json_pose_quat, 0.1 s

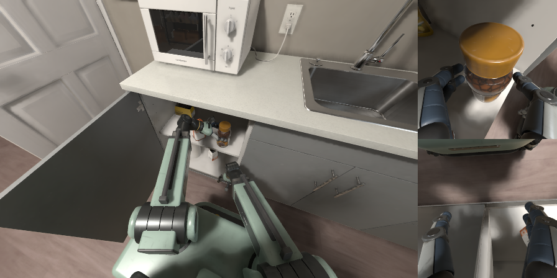R 403 35 370, 11 -4 -99, 0 100 -4, 126, tips 0 -75 146, 12 74 147, -12 74 147. L 573 165 624, 48 -68 -55, -82 -58 0, 88, tips 0 55 146, 12 -50 147, -12 -49 147. Camera 31 29 1238, 59 24 -77, 38 -93 0
{"right": {"position": [0.403, 0.035, 0.370], "rotation": [0.053, -0.003, 0.998, -0.020], "gripper": 0.126, "thumb": [0.000, -0.075, 0.146], "index": [0.012, 0.074, 0.147], "middle": [-0.012, 0.074, 0.147]}, "left": {"position": [0.573, 0.165, 0.624], "rotation": [0.218, 0.781, -0.406, 0.422], "gripper": 0.088, "thumb": [0.000, 0.055, 0.146], "index": [0.012, -0.050, 0.147], "middle": [-0.012, -0.049, 0.147]}}

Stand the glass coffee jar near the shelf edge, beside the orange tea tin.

{"left": {"position": [0.558, 0.189, 0.650], "rotation": [0.218, 0.786, -0.392, 0.425], "gripper": 0.120, "thumb": [0.000, 0.068, 0.146], "index": [0.012, -0.070, 0.146], "middle": [-0.012, -0.068, 0.146]}}
